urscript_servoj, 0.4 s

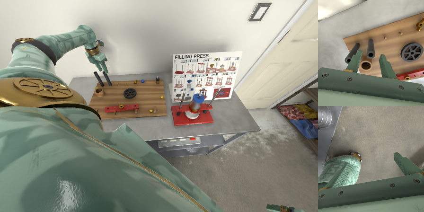R joints 22 66 -49 92 83 -73 42, 351 -449 753, 0 0 -100, 0 -100 0, 110. L joints 49 83 -54 53 120 -94 10, 339 723 948, 1 0 -100, 23 -97 0, 44. Torso joints 364. Base. Head 40 55. Camera 112 47 1391, 44 37 -82, 64 -77 0
servoj([0.3753, 1.1602, -0.8581, 1.6064, 1.4534, -1.2695, 0.7407]) # right
rq_move(0) # right
servoj([0.8594, 1.4423, -0.9346, 0.9231, 2.0905, -1.6397, 0.1681]) # left
rq_move(153) # left
set_torso([0.364])
set_base([0.000, 0.000, 0.0000])
set_head([0.6952, 0.9540])

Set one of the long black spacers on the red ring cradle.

servoj([0.8241, 1.4000, -0.9432, 0.8736, 2.0701, -1.5717, 0.1194]) # left
set_base([0.000, 0.000, -0.0001])
